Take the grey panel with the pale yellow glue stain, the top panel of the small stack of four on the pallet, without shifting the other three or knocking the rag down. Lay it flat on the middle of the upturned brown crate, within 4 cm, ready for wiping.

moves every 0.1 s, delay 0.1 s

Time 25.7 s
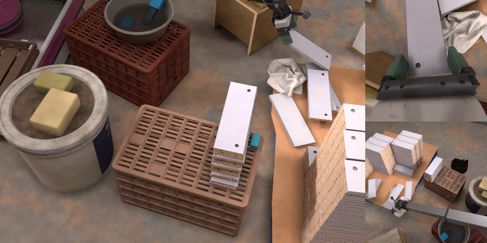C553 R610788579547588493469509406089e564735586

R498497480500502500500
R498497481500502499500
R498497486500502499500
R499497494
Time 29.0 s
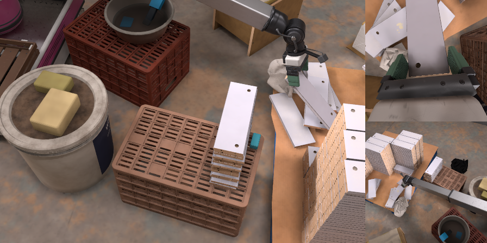C553 R604778508526594477451492413089e569723527

R494506501
R491501501
R489498501
R488498501
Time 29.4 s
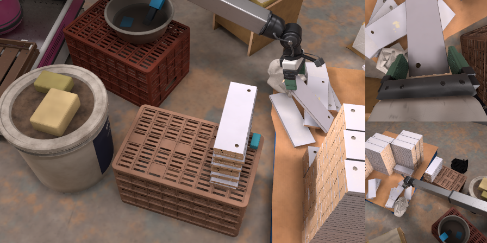C553 R602782508526594476451492413089e567727527

R488498500500501501500
R488498500
R488498500
R488498501
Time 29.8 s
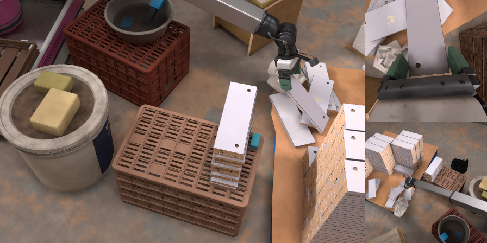C553 R597782509526593476450491414089e562727528

R488499502
R488499503
R489498503
R490498503
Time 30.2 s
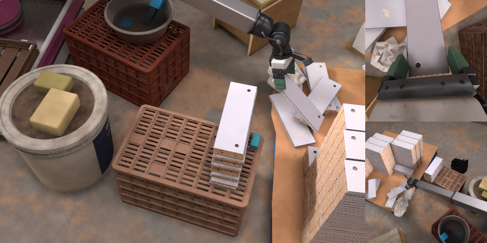C553 R593782509526593476450491414089e557727528

R491498503501500501500
R492498503
R495498502
hold
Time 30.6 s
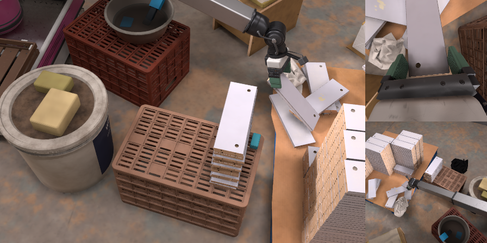C553 R589782511526594476450492414089e554727529

R499498500
hold
R500498500
R504498499
R507498499
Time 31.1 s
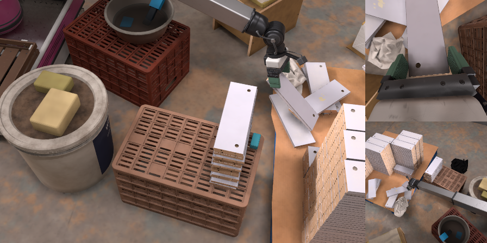C553 R588782511526594476450492414089e553727530

R504498501500498501500
R499498504
R494498504500497500500
R491498503501497500500
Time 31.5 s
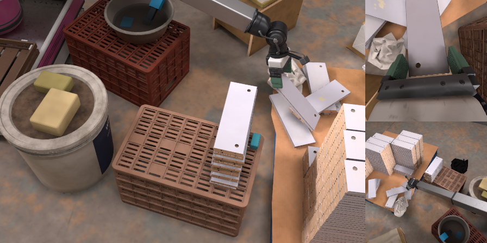C553 R590782511525594476451491413089e555727530

R489497503501498500500
R490497503500499500500
R491498504
R491498505
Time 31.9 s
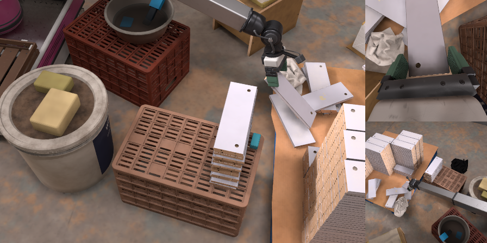C553 R586782513526594478454492412089e551727531

R491497506
R491497507
R492497507500499500500
R492498507
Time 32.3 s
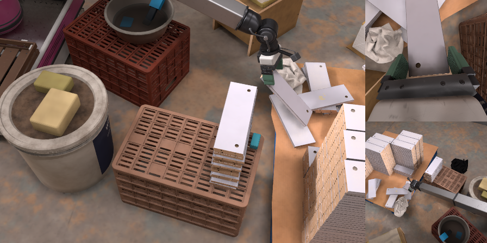C553 R582782515526594477454491412089e547727533

R493498507
R493497507
R493497507500499500500
R494497507
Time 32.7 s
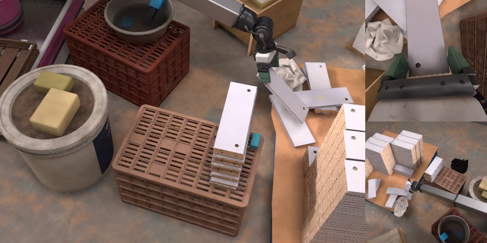C553 R579782518526594477455491411089e544727536

R495498507
R495498507
hold
R499497501501499500500
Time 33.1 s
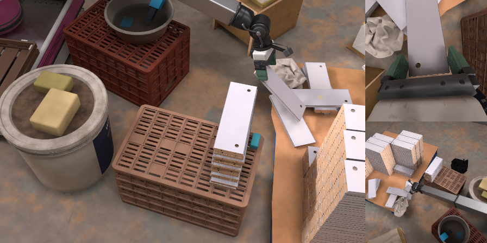C553 R577782521527594477455491411089e542727539

R500497500
hold
hold
hold
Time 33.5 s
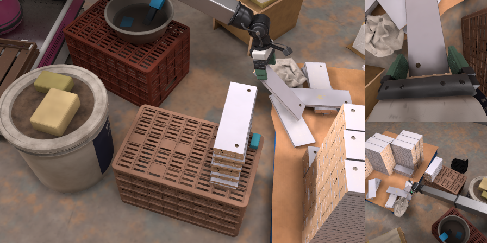C553 R577782521526594478456491411089e542726539

R499492498497500500500
R498485496493500502500
R497477490488502503500
R495471484485503502500
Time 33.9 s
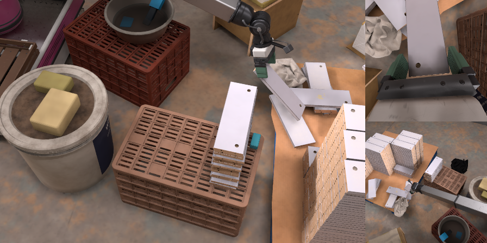C553 R576779520524593471456484412089e542724540

R494467480484504501500
R493466479483505501500
R494466481482505501500
R495467484482505500500
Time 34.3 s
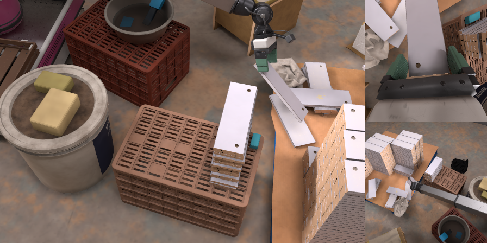C553 R574766512519583448451462422089e542717543

R495468487482504499500
R494469489482504498500
R494469490482505497500
R493469489484507495500
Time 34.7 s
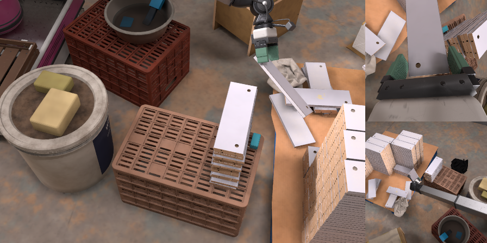C553 R572753506516566427445444438089e541712547

R491472485487509492500
R489475482490511490500
R488479480494512488500
R489482480497512487500
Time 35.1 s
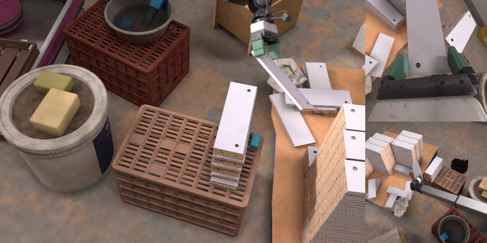C553 R568742500511551415431442457089e540709548

R490485480499512486500
R490487480501512486500
R490488481502512486500
R491490483502512486500
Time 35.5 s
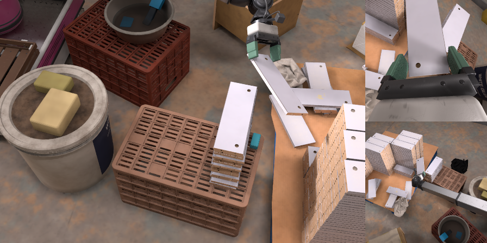C553 R564737491505550413414458471089e538705541

R491491486501512486500
R490492487501512487500
R488493486500512487500
R486494484500513488500
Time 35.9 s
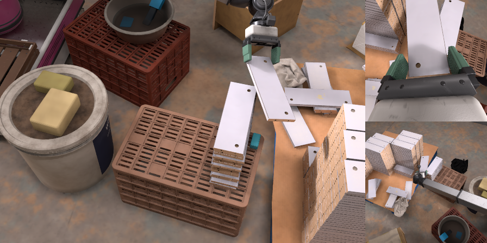C553 R560734485499552415403478487089e537701535

R484495482499513489500
R483496481499513491500
R482499479500513492500
R482501477500512493500
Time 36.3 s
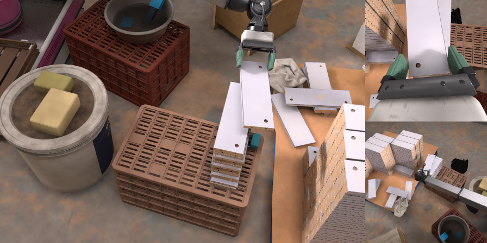C553 R553733477490553416401493507089e535700528

R483504477500511495500
R486507479501509496500
R489510484501507498500
R492511490500504499500
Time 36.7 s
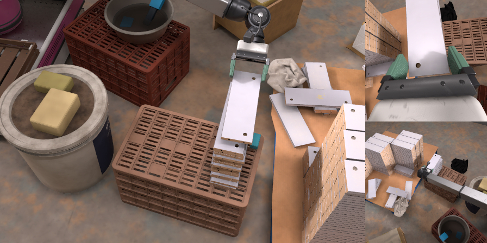C553 R546736468481555419403500522089e533701518

R497507496
R499501498
hold
hold
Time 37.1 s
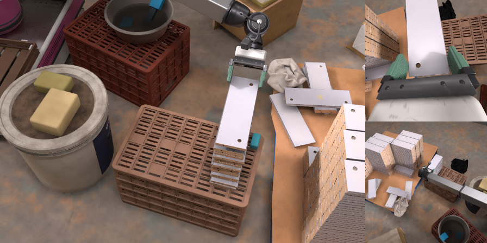C553 R545740466480556420403500525089e533704514

hold
R499499500
R499501500
R500502500
R500502500
R500502500
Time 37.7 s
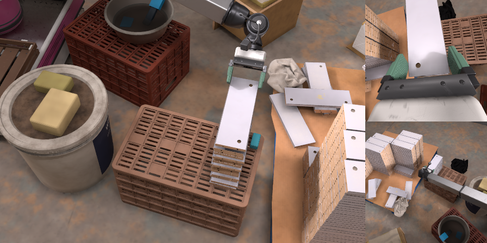C553 R545741466480556419403500525089e533705514

R500502500
R500502500
R499502500
R499502500
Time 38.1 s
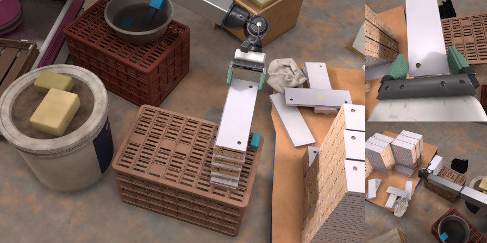C553 R545743466480556419403500525089e533707514

R499502500
R500503500
R500503500
R500502500
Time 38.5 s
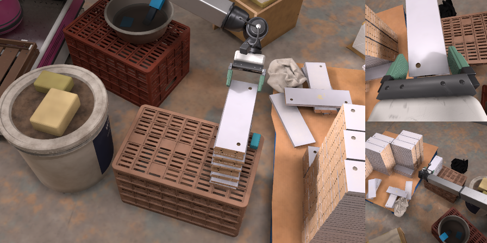C553 R545745466480556419403500525089e533709514

R499498500
hold
hold
hold
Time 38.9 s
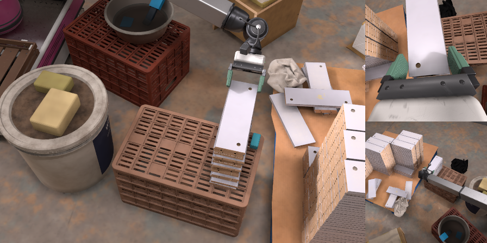C553 R545745466480555419403500525089e533709515

hold
hold
R500498500501501500510
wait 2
R499499500500500500500
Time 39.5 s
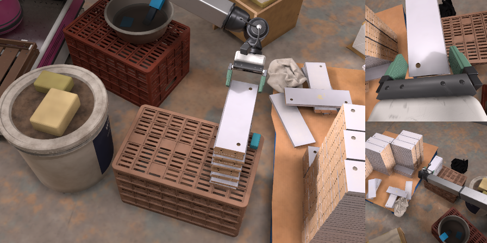C553 R545745466479556420403500525094e533709514

hold
hold
R500496500
R500490501
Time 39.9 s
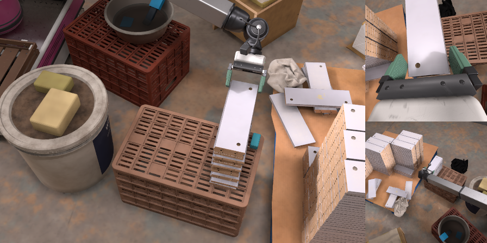C553 R545745466479556420403500525094e533710514

R500482503
R500474504
R500469504
R500469503
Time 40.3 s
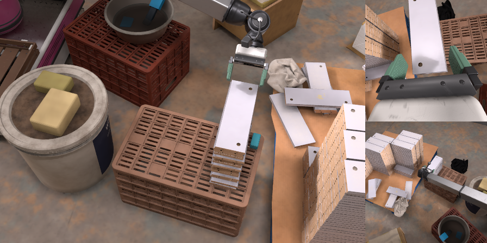C553 R545737467479556420403500525094e533704515

R500474501
R500484500
hold
hold
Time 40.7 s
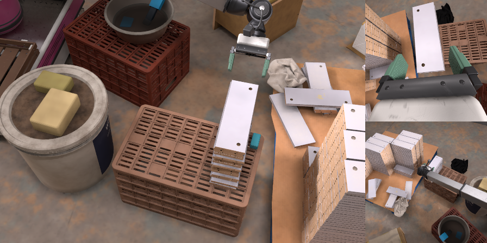C553 R546729468479556420403500525094e533694516

R499498499
hold
hold
R501497504500498500500
R503494510499494501500
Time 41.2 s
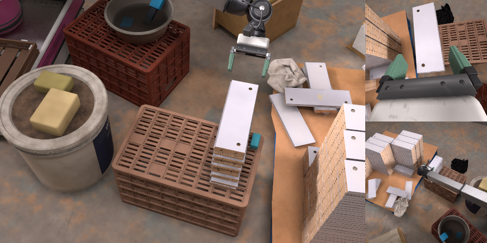C553 R546729468479556420403500525094e533694516

R509491518498490501500
R517490524498486500500
R524492530499483499500
R528496534500481498500
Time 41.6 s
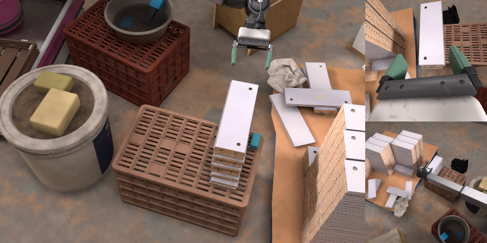C553 R550726475490554416401499512094e532693524

R528505536500481498500
R526515536499481497500
R524525535497482496500
R521531530495482495500
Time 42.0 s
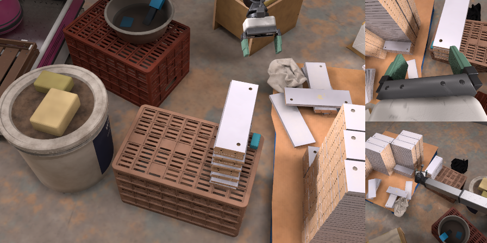C553 R562729490515553417401502484094e531696538

R520536526495482495500
R519536520495482496500
R520535515495482496500
R521532511495482496500
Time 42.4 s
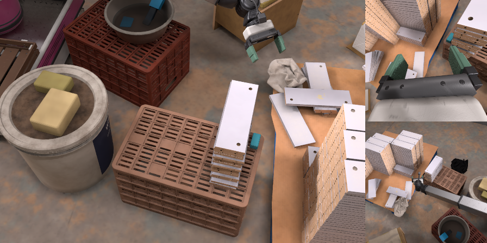C553 R571744502540545420409506458094e529713547

R523531508496482497500
R525529506496481498500
R526529506497481498500
R526528506498481499500
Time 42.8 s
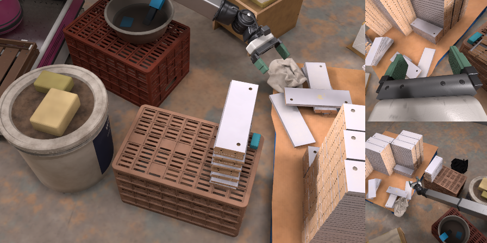C553 R581758506562538431424506435094e529729546

R525529508498481500500
R523532510498481501500
R521535512499482503500
R517538514500482504500
